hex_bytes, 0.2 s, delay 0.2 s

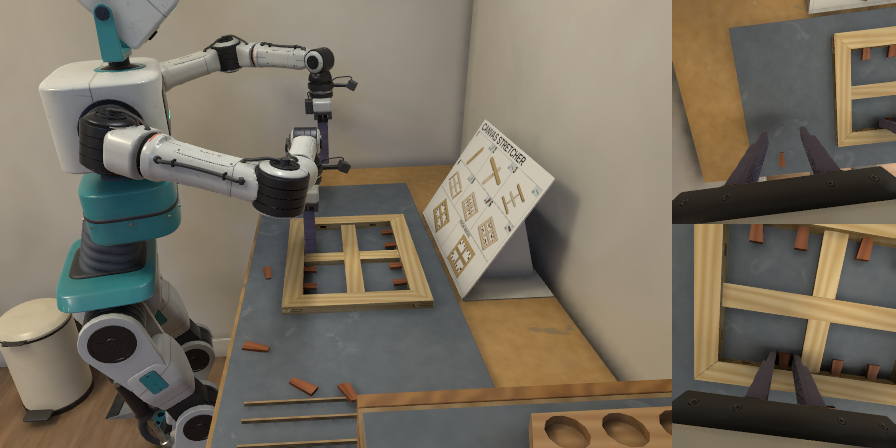R -79 584 1056, -1 100 0, 3 0 -100, 30. L -48 460 1358, 0 100 0, 7 0 -100, 58. Base. Camera 613, -1 45 89, 100 3 0

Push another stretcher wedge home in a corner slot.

7FE8017C0800800800C398008008008008008008BC800800800
